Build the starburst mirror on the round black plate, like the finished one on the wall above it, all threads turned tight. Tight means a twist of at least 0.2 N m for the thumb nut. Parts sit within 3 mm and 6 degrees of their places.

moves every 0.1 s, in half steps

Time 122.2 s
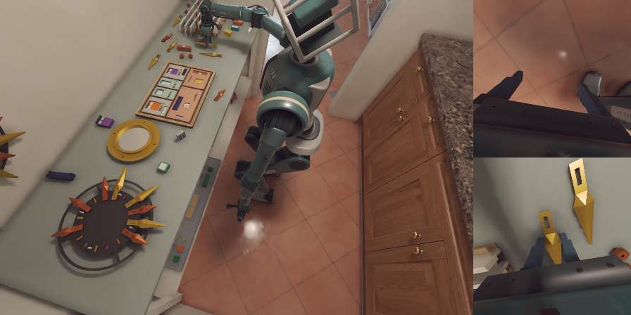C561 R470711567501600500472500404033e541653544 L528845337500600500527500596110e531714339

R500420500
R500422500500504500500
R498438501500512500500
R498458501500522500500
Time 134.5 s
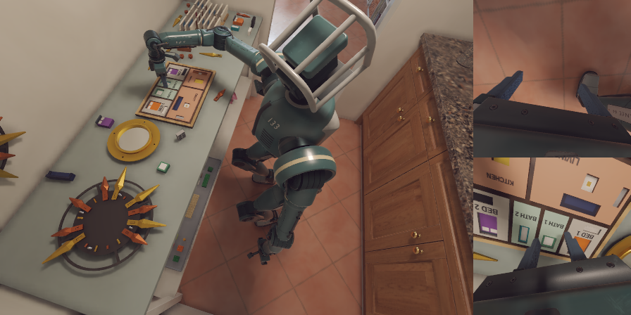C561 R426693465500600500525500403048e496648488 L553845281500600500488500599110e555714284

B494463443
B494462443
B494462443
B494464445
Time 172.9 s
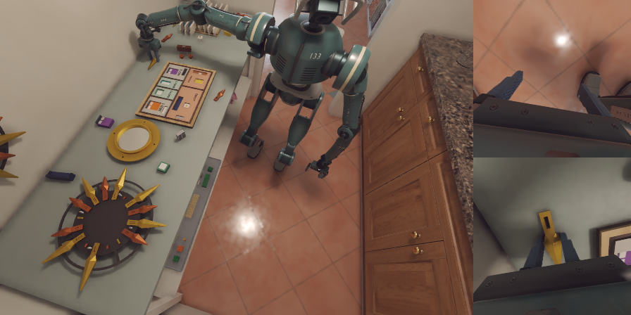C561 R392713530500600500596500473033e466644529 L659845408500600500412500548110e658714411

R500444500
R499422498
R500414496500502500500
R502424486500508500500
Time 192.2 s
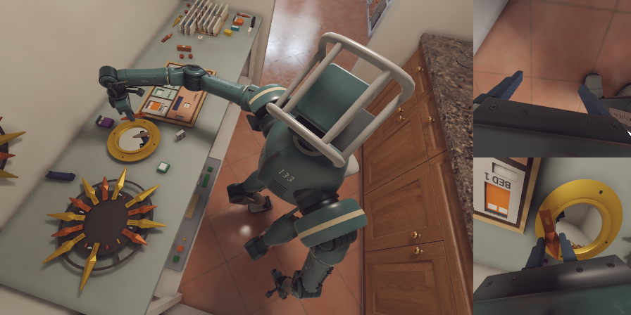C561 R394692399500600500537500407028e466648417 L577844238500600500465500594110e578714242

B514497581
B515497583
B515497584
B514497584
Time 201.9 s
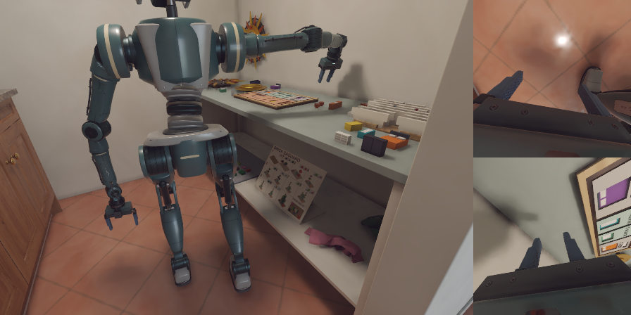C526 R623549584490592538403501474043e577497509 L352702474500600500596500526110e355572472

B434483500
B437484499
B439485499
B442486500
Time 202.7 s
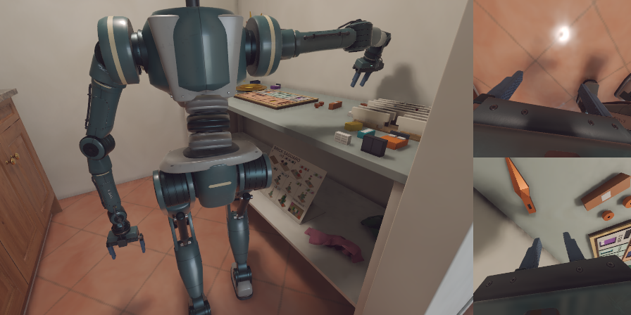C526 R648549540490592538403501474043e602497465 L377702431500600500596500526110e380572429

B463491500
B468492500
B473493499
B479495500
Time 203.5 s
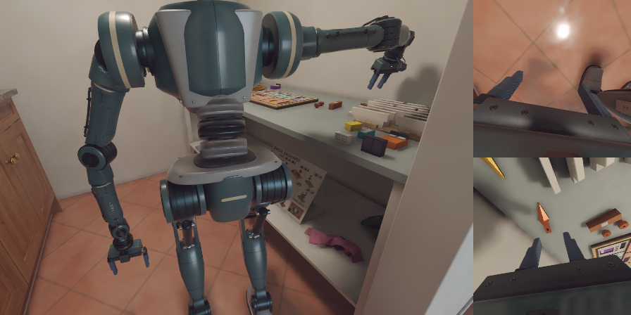C526 R658549523490592538403501474043e611497448 L386701414500600500597500526110e389572412

hold
hold
hold
R505500510
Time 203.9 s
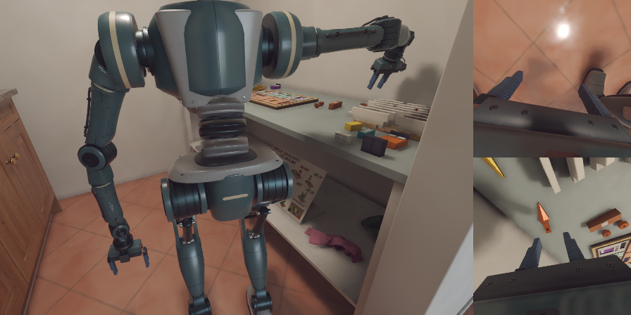C526 R657549523490592538403501474043e611497448 L386702414500600500596500526110e389571412

R511502521
R517512530500498500500
R517526530499498502500
R511548523
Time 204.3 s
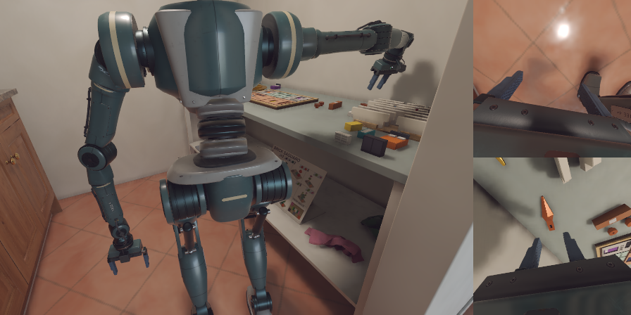C526 R660551528489592538404500473043e610500458 L386702414500600500596500526110e389571412

R503568510
R502576501
R501574498
R500558500
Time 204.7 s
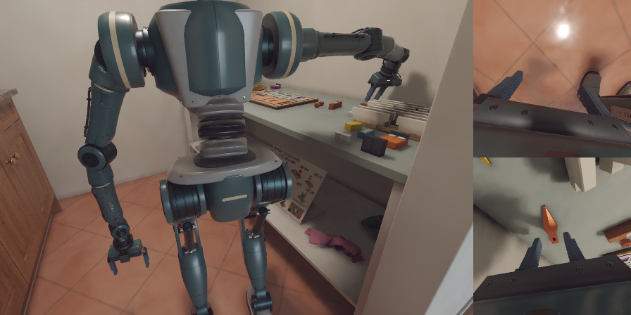C526 R661566530489592538404500473043e608503463 L386702414500600500596500526110e389571412

R500538500
R501516498
hold
hold
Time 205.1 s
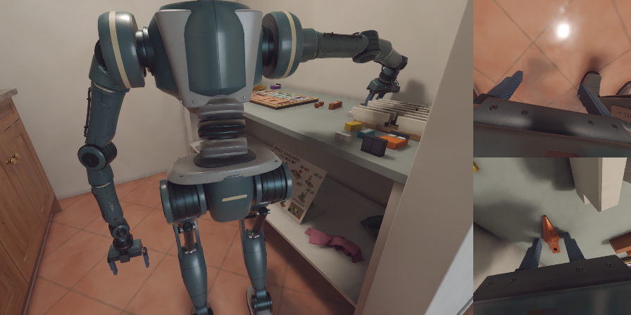C526 R661571529489592538404500473043e608504465 L386702414500600500596500526110e389571412

R500500500498500499475
hold
R499500502500500500500
hold
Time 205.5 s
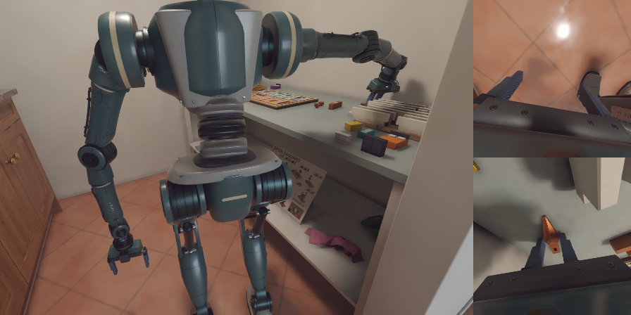C526 R661571530489592537404500473029e608505465 L386702414500600500596500526110e389571412

hold
hold
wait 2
R500486500
R500468500
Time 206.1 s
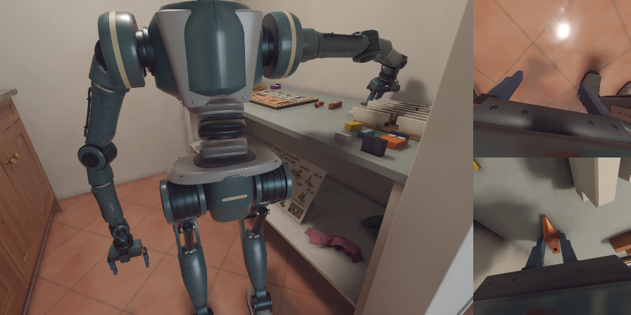C526 R661569530490592537404500473028e608504465 L386702414500600500596500526110e389571412

R500440500
R500420500
R494414504
R484424509
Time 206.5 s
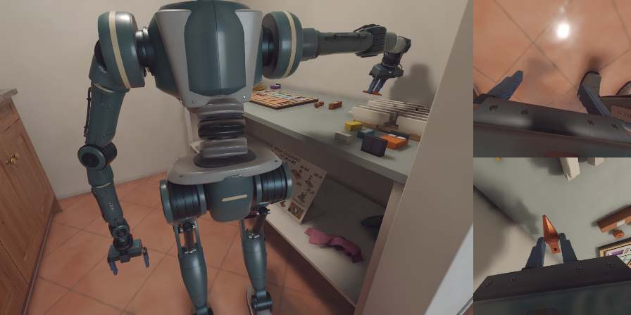C526 R660553530490592537404500473028e609501461 L386702414500600500596500526110e389571412

R457450522
R433474537
R410492552
R399498558502498501500
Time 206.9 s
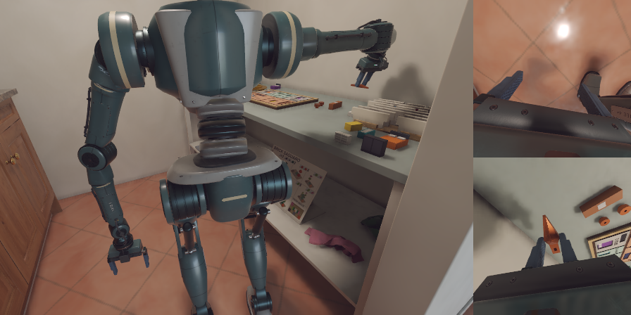C526 R645548539490592537404500473028e610498455 L386702414500600500596500526110e389571412

R395500559
R392500560
R392500560
R392500560
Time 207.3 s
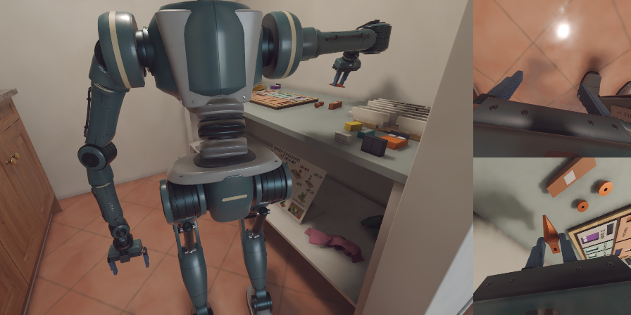C526 R623548551490592538404501473028e610498457 L386702414500600500596500526110e389571412

R392498560
R394500561499498502500
R395500559
R394498561
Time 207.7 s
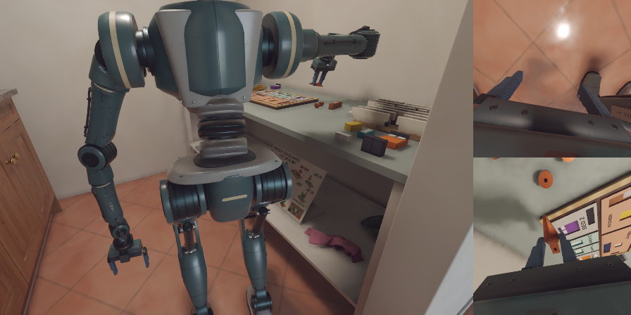C526 R601548564489592537404500472028e607502467 L386702414500600500596500526110e389571412

R394498561e474516563
R395500559e467512565
R395498559e462510567
R395500559
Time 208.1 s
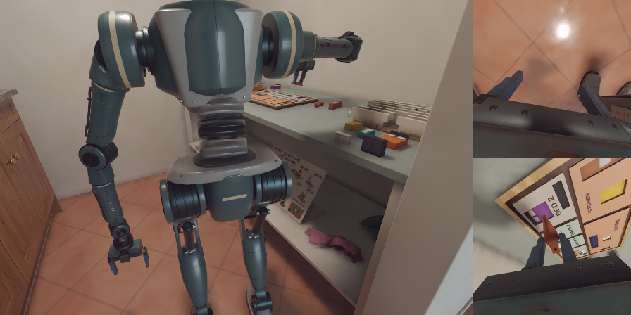C526 R579548577489592537404500472028e600505481 L386702414500600500596500526110e390571412

R394500561502498501500
R395500559
R395498559
R397498559
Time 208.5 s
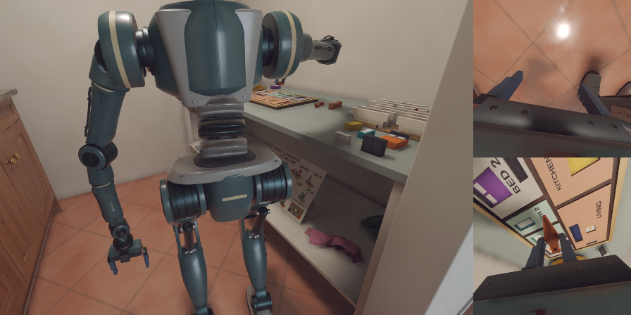C526 R557548590489592538404500471028e588508496 L386702414500600500596500526110e390571412

R399500558
R406500552
R428498539
R454500526
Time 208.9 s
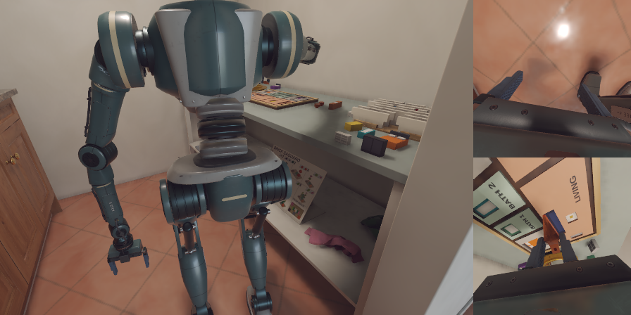C526 R540548599489592538404500471028e572508508 L386702414500600500596500526110e390571412

R481500512
hold
hold
hold
B504501500
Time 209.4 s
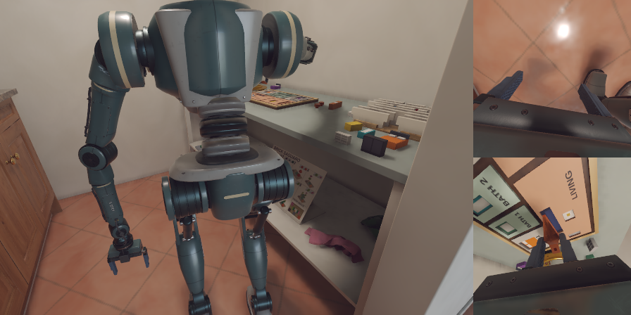C526 R538548600489592538404500471028e569507510 L386702414500600500596500526110e390571412

B511503500
B520505500
B528507500
R499500502 B536509501
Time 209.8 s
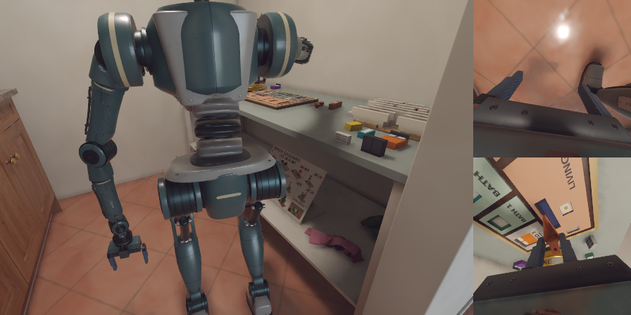C526 R535548607489592538404500471028e566507516 L383702420500600500596500526110e386572419

B543511501
B549513501
B554515500
B559516500
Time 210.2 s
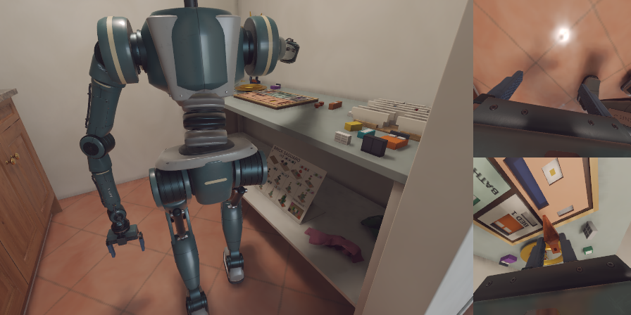C526 R524548625488592538404500471028e555507534 L372702438500600500596500526110e376572436

B564516501
B567517501
B569518501
B571519501
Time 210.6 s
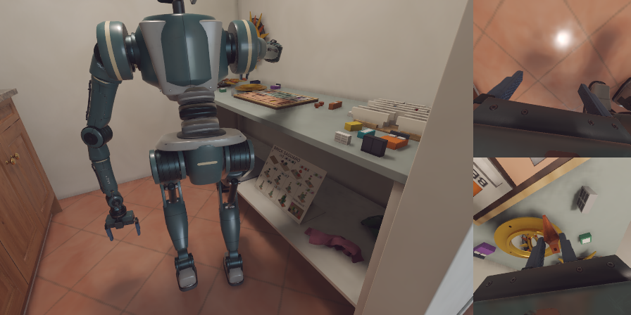C526 R509548650488592538404500471028e541507559 L358702463500600500596500527110e362571461

B571519501
B571518501
B569518501
B566517501
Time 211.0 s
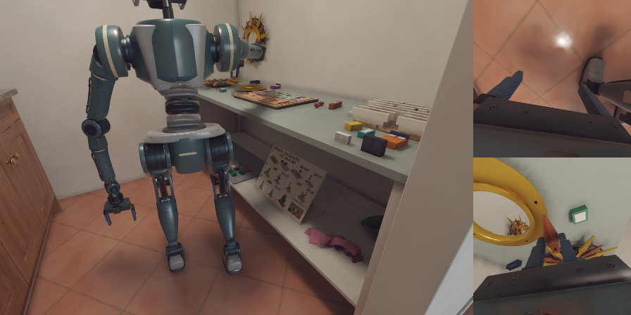C526 R493548677488592538404500471028e525507586 L343701489500600500596500527110e346571488

B563516500
B559515500
B554514500
B547513501
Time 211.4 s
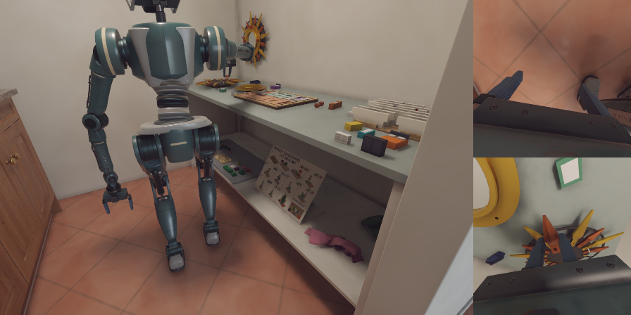C526 R480548699488592538404500471028e512507609 L330702511500600500596500527110e333571510

B541511501
B534509501
B527507500
B518505500
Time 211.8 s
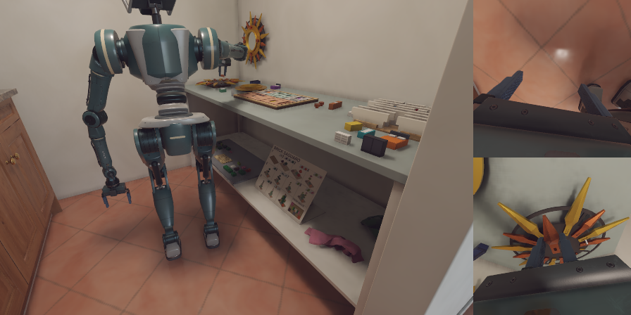C526 R472548713488592538404500470028e504507622 L322702525500600500596500527110e325571523

B510503500
hold
hold
hold
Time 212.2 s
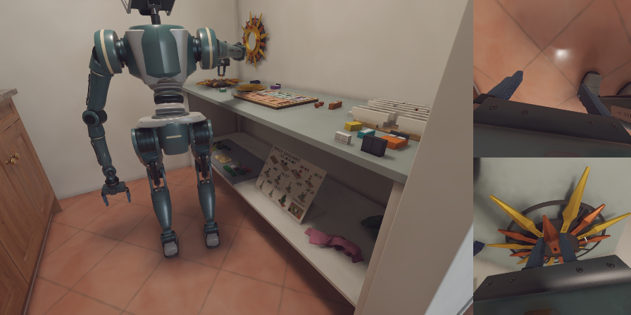C526 R471548715488592538404500470028e503507624 L321702527500600500596500527110e324571525

hold
hold
R503508497499500497500
R506522496
R506542496498500495500
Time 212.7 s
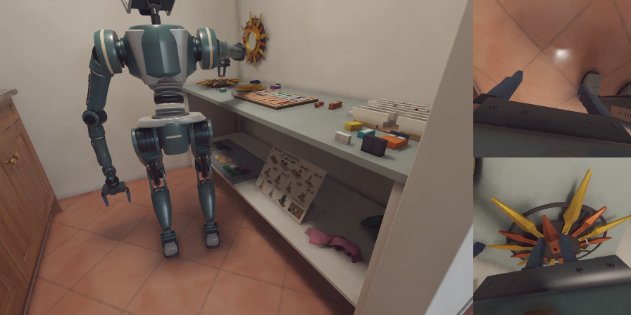C526 R471550714489592537404501470028e503508624 L321702527500600500596500527110e324571525

R506554496
R503550497
R503536499
R500518500
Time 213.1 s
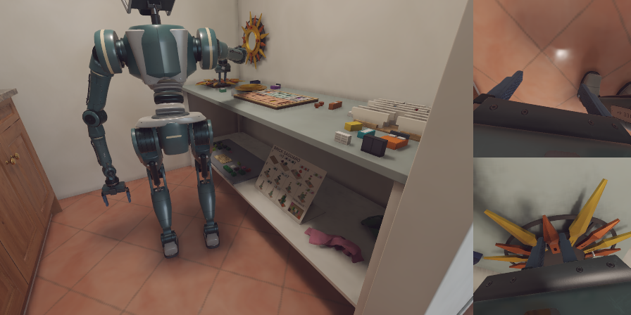C526 R472560714491593536405502470028e503512624 L321702527500600500596500527110e324571525

hold
hold
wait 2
R500502500
R500506500
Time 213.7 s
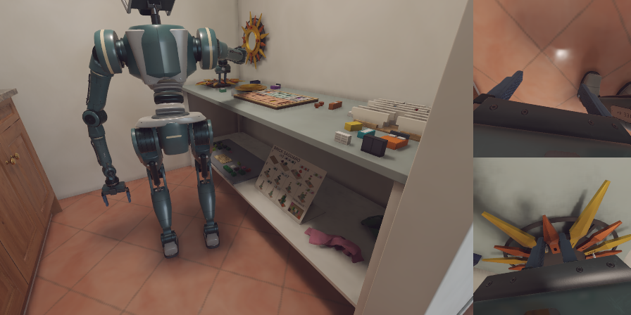C526 R472561714491593537405502470028e503512624 L321702527500600500596500527110e324571525

R500512500
R498510499
R500510500500500500510
R500506500
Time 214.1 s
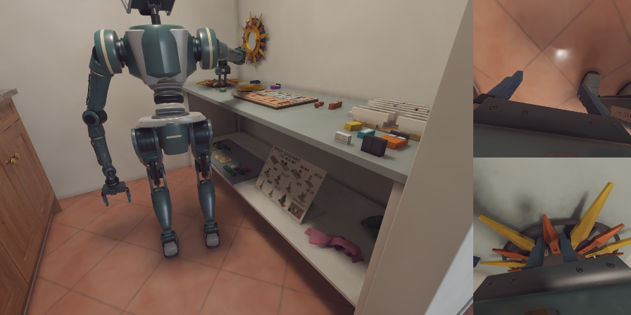C526 R472563714491593537405502470034e503513624 L321702527500600500596500527110e324571525

hold
hold
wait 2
R500486500
R500468500
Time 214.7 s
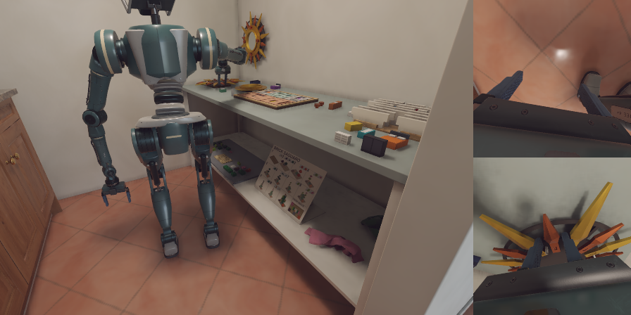C526 R472561714491593537405502470039e503513624 L321702527500600500596500527110e324572525

R505446498498500499500
R514434490499500497505
R538442474495498496500
R562464453491496495500
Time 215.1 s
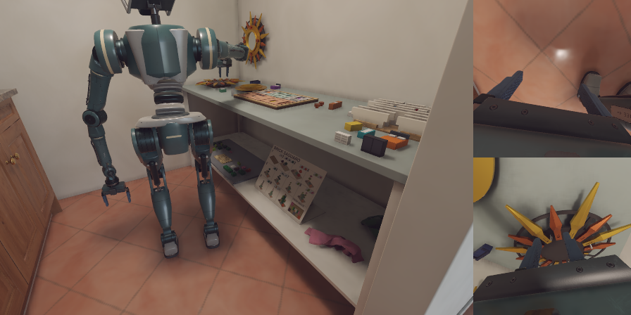C526 R477550710492594534405503469044e506508622 L321702527500600500596500527110e324571525

R585486438490494492500
R597498430488494491500
R602502427486494491500
R601502425486494491500
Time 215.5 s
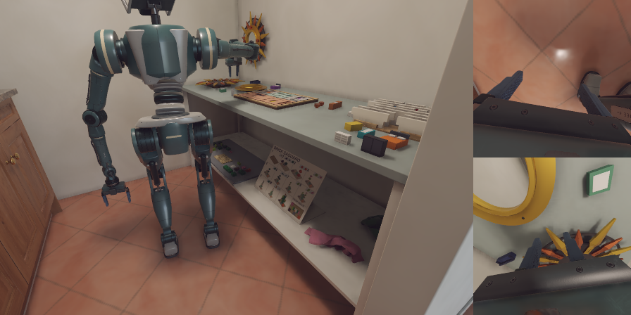C526 R497548695497596526407507465044e521506612 L321702527500600500596500527110e324572525

R601502425486494491500
R603502425486492491500
R602502427486492491500
R601502425486494491500
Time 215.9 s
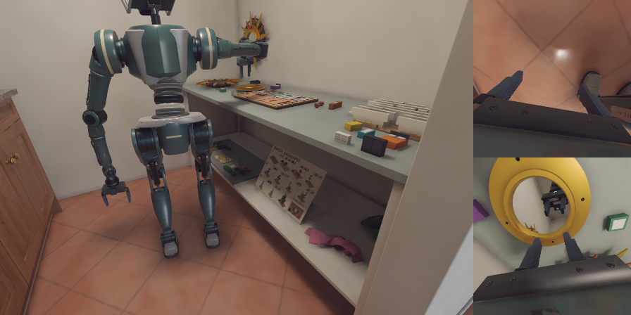C526 R518549679502598517409509459044e532505599 L321702527500600500596500527110e324572525

R601502425486494493500
R603502425486494493500
R602502427486494493500
R602500427486494491500
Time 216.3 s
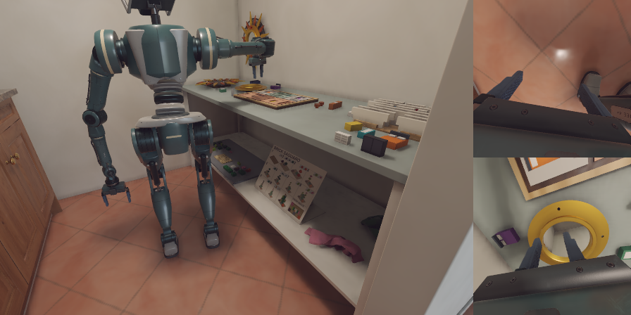C526 R539549663507599508412510454044e539502586 L321702527500600500596500527110e324572525

R603500425485492490500
R603500425484492492500
R603500425486494493500
R603500425486494493500
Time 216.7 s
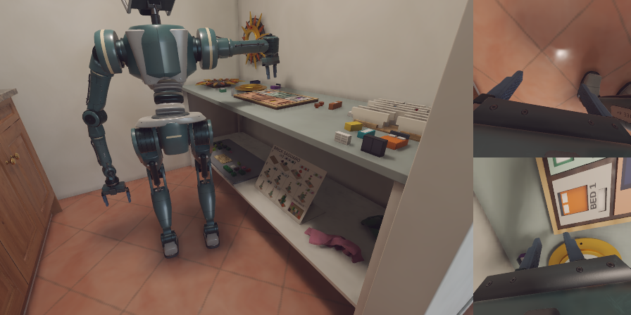C526 R561549647513599498415510449044e543500576 L321702527500600500596500527110e324572525

R601500425486494493500
R600500426486494493500e507496469
R602500427486494493500e506498472
R603500425486494493500e503498480
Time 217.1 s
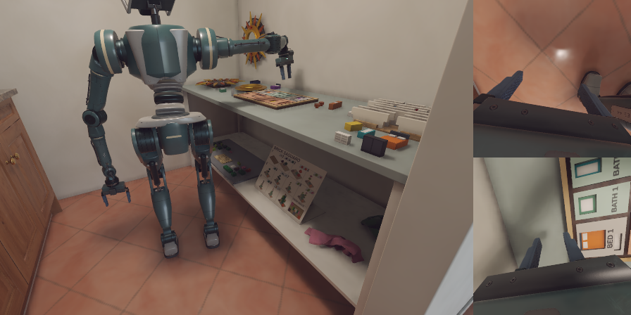C526 R582549632517598488418508444044e544499569 L321702527500600500596500527110e324572525

R603500425486492493500
R602498427486492493500
R598498428486494493500
R590500436488494493500
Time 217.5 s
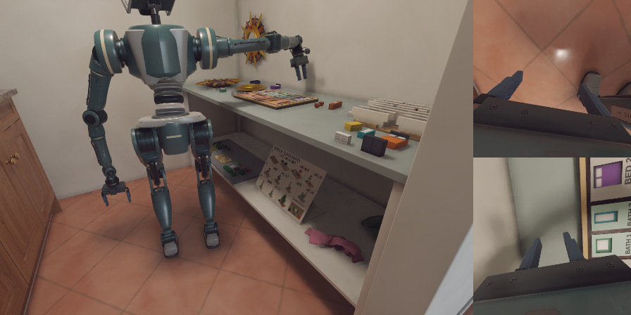C526 R602549616522595479421505439044e545498568 L321702527500600500596500527110e324572525

R570500451489496494500
R544498469493496495500
R520498486
R506500496
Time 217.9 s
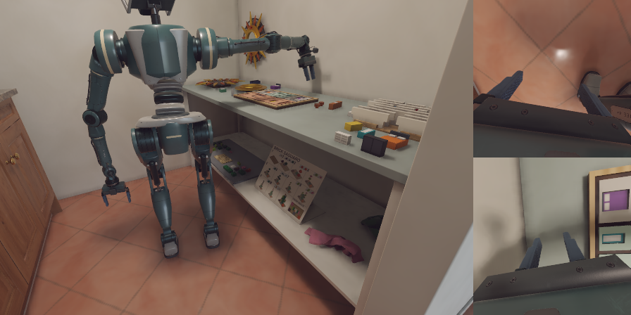C526 R611548610525594476422505437044e544498570 L321702527500600500596500527110e324572525

hold
hold
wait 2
B498499500
B493498500
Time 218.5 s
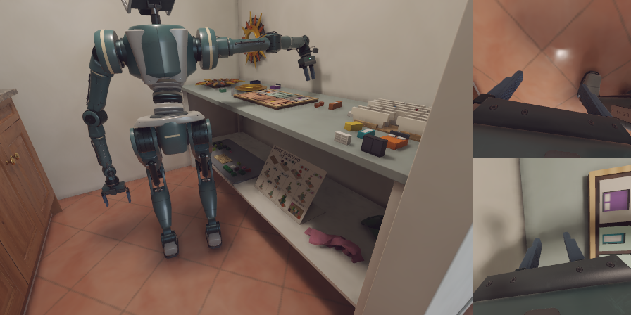C526 R611548610525594476422505437044e545498569 L321702526500600500596500527110e324571525

B486496500
B479495500
B472493500
B465490500
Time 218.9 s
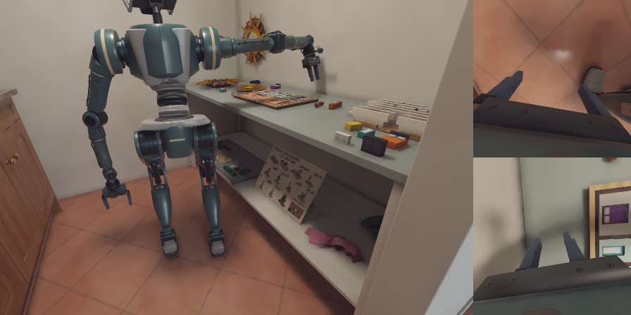C526 R616548601525594476422505437044e549498562 L326702518500600500596500527110e328571518

B458488499
B452487499
B447486499
B442485500
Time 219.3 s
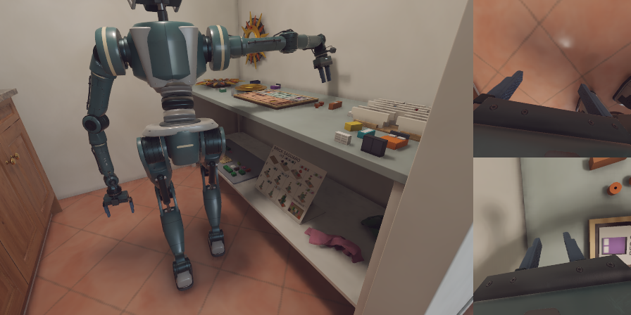C526 R627548582525594476422505438044e559498545 L337702500500600500596500527110e339571501

B438483500
B435482500
B432481499
B430481499
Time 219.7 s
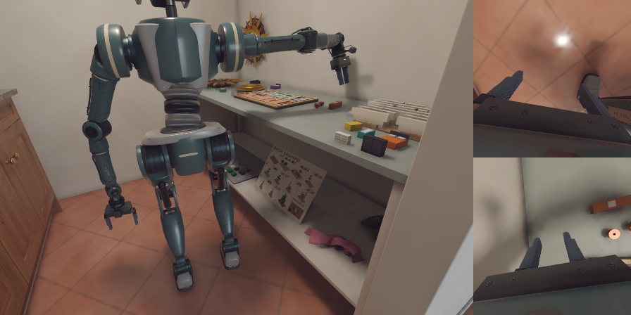C526 R642548557525594476422505438044e574498520 L352702475500600500596500527110e353572477

B429481499
B428481499
B428481499
B429481500
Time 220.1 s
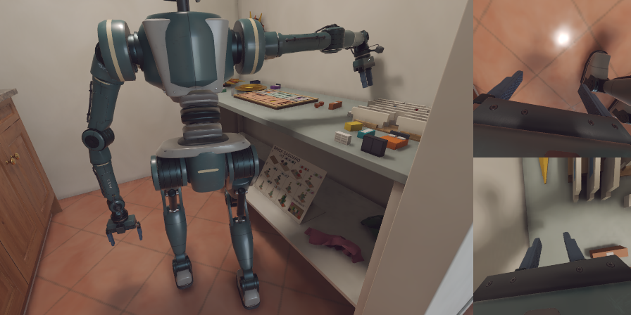C526 R658548530525594476422505438044e589498493 L367702448500600500596500527110e369572450

B431481500
B434481500
B437483499
B441484499
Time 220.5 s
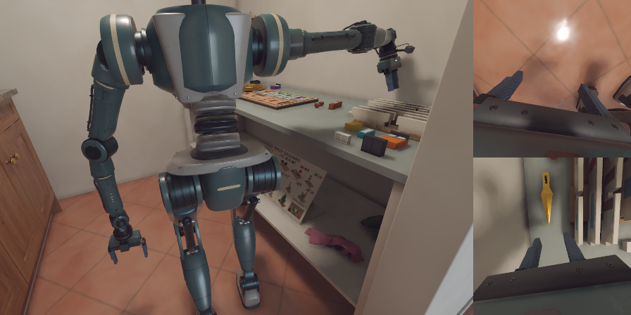C526 R672549505525594476422505438044e604498468 L382702424500600500596500527110e384572425

B445485499
B451486500
B457488500
B463490500
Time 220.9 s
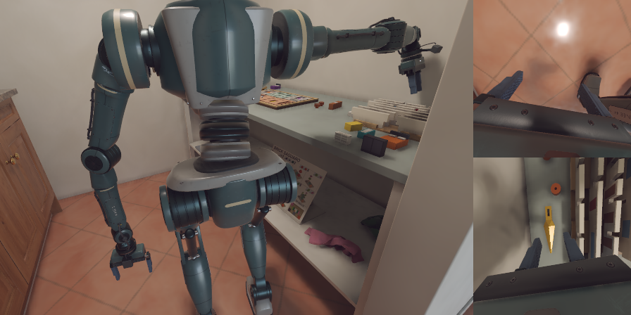C526 R683548487525594476422505438044e616498449 L392702406500600500596500526110e395572406

B469492500
B476494500
B483496499
B491497499
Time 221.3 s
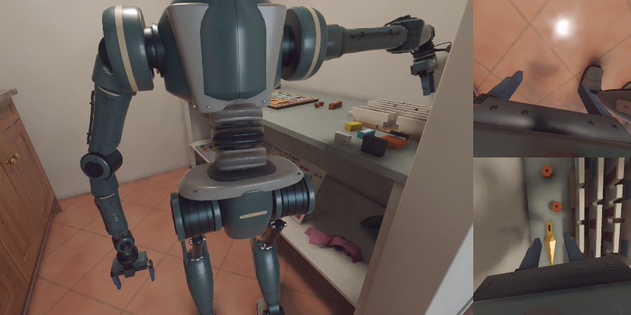C526 R688548478525594476422505438044e621498439 L397702398500600500596500526110e401572397

hold
hold
hold
hold
hold
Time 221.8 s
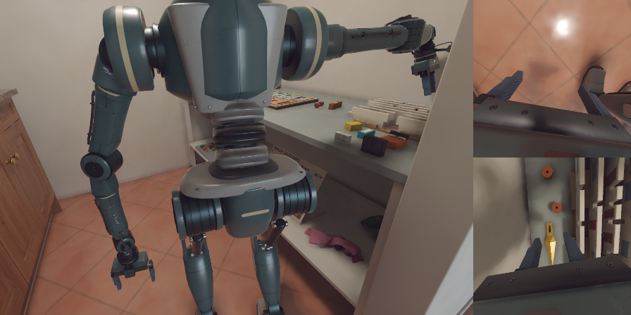C526 R688548478525594476422505438044e622498438 L397702398500600500596500526110e401572396

hold
R505508510
R509520522500498500500
R510544529
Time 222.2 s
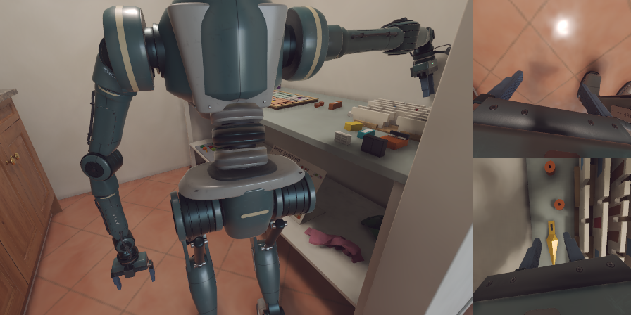C526 R689551481525594476422505438044e621499442 L397702398500600500596500526110e401572396

R510564525
R504578517
R502580507
R503562499
